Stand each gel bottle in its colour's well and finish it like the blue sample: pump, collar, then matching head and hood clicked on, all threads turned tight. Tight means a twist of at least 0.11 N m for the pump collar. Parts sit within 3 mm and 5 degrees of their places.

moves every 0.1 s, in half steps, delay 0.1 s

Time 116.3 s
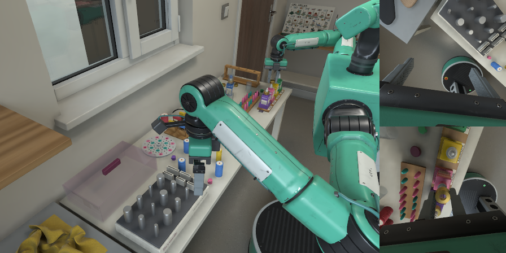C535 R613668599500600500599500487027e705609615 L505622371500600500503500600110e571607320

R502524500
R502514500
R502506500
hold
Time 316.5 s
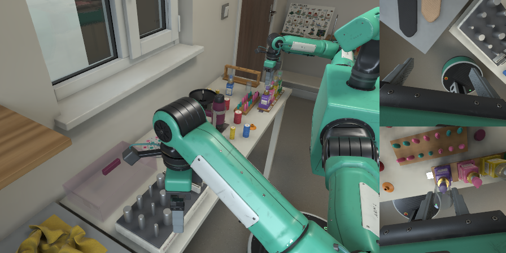C535 R603661583500600500555500584035e695621591 L494622347500600500503500600110e561607296

R502526500
R502520500
R502512500
R502508500
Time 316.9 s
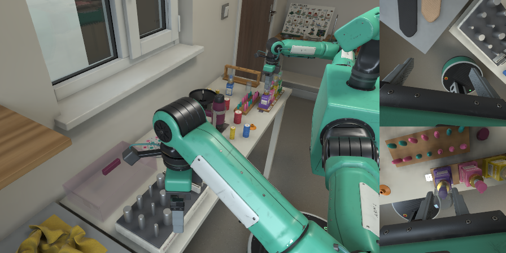C535 R603665583500600500555500584035e696621591 L494622347500600500503500600110e561607296

hold
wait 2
R502502500
R502496500
R504490499
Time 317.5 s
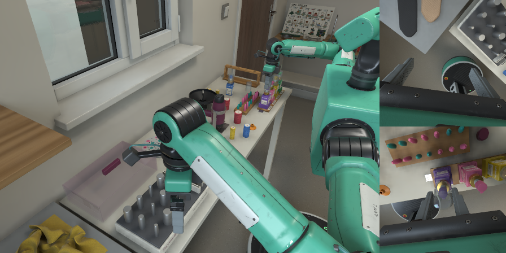C535 R603665583500600500555500584035e696621591 L494622347500600500503500600110e561607296

R505486497
R503484497
R500486500
R498490502
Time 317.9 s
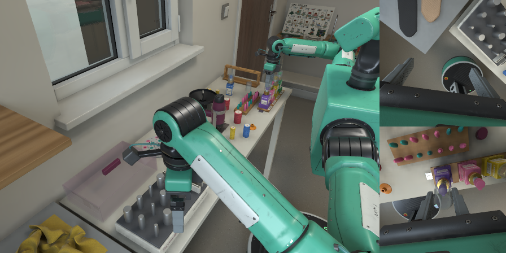C535 R604662583500600500555500584035e696621591 L494622347500600500503500600110e561607296

hold
hold
hold
R502510500
R502522500
